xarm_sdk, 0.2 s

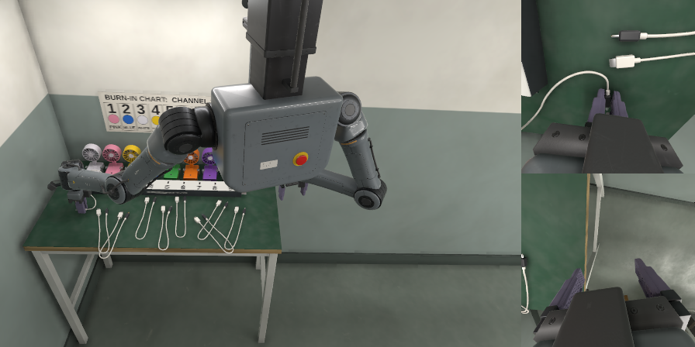R 220 -234 76, 0 0 -100, 0 -100 0, 94. L 453 613 16, 1 5 -100, -96 30 0, 15. Base. Camera -795 378 1133, 71 -32 -63, -36 -93 7
right.set_servo_cartesian([219.9, -233.8, 76.1, -179.9, -0.1, 0.0])
right.set_gripper_position(850)
left.set_servo_cartesian([452.6, 612.6, 16.4, 179.8, 3.1, -107.2])
left.set_gripper_position(134)
base.move(0.0, 0.0, 0.0)

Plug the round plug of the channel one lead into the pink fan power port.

right.set_servo_cartesian([218.8, -234.7, 76.1, -180.0, -0.1, 0.0])
left.set_servo_cartesian([451.1, 611.2, 17.1, 179.6, 12.2, -107.2])
base.move(0.0, 0.1, 0.0)
